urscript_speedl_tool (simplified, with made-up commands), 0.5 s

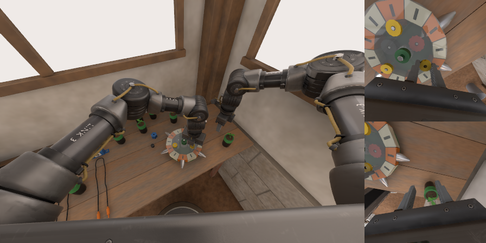R 219 551 425, 0 100 0, 60 0 80, 50. L 58 611 335, 0 100 0, 90 0 -43, 27. Base. Head -3 50. Camera 1523, 0 77 64, 100 0 0

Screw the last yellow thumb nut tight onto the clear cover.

right: speedl(in_tool([0.000, 0.000, 0.000, 0.00, 0.00, 0.00]), a=5)
right: rq_move(139)
left: speedl(in_tool([0.000, 0.001, 0.004, 0.00, 0.01, 0.17]), a=5)
left: rq_move(253)
set_base([0.000, 0.000, 0.000])
set_head([0.00, 0.00])
